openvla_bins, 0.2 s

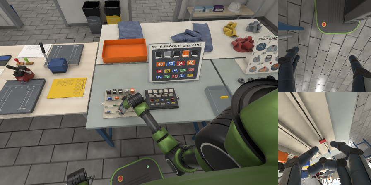R -132 118 894, -57 53 63, -16 68 -72, 8, tips 0 -24 145, 12 23 147, -12 -21 98. L -272 577 739, -4 53 85, 24 83 -51, 126, tips 0 75 145, 12 -74 147, -12 -74 147. Base. Head -21 56. Camera 1655, 0 -56 -83

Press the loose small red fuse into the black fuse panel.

128 129 130 128 128 128 16 128 128 128 128 128 128 128 128 128 128 128 128 128 128 128 255 128 128 128 128 128 128 128 128 128 128 128 128 128 128
